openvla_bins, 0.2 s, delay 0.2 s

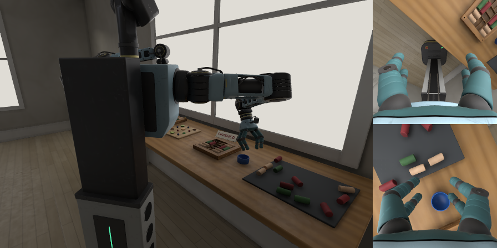R 317 110 943, 12 97 -21, -97 7 -24, 55, tips 19 -36 131, 19 36 131, -19 35 131, -19 -35 131. L -117 -138 1000, 0 96 29, 98 6 -20, 112, tips 19 66 131, 19 -66 131, -19 -66 131, -19 66 131. Base. Camera 1283, 0 -96 -29

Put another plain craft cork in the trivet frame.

146 139 118 129 107 120 127 128 128 128 128 128 128 128 128 128 128 128 128 128 128 128 128 128 128 255 128 128 128 128 128 128 128 128 128 128 128 128 128 128 128
